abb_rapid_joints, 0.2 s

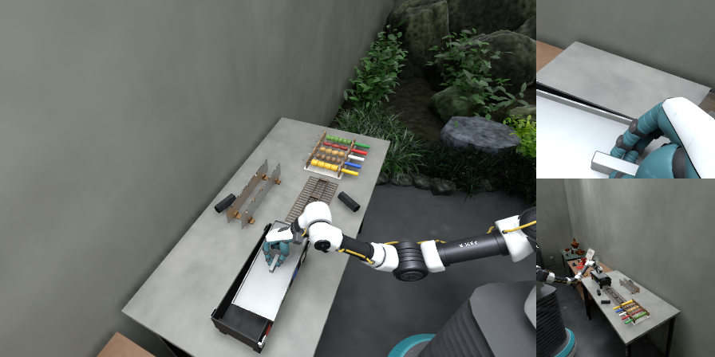R joints 55 8 73 7 -81 35, 703 -278 172, 21 35 -91, 87 -49 0, 8, tips 14 32 124, 23 55 125, 6 55 125, -10 40 59, -19 37 57. Torso joints 293. Base. Camera 689 230 1030, 1 -72 -69, -100 5 -6
MoveAbsJ [55.3,8.1,73.3,7.3,-81.0,35.2], vmax, fine, tool0;
g_MoveTo 8.4;
Set_thumb [13.9,31.5,124.0];
Set_index [23.0,54.5,125.4];
Set_middle [6.3,55.4,124.9];
Set_ring [-9.6,40.0,59.1];
Set_little [-19.3,36.6,57.0];
Set_torso [293.0];
Set_base [0.0,0.0,0.0];

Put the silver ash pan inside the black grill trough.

MoveAbsJ [55.5,8.2,73.0,7.4,-80.9,35.1], vmax, fine, tool0;
g_MoveTo 0.0;
Set_thumb [17.3,56.7,114.3];
Set_index [20.8,42.8,120.5];
Set_middle [5.4,45.0,119.6];
Set_ring [-9.8,40.1,58.4];
Set_little [-18.3,36.6,57.5];
Set_base [-13.5,5.5,-0.1];
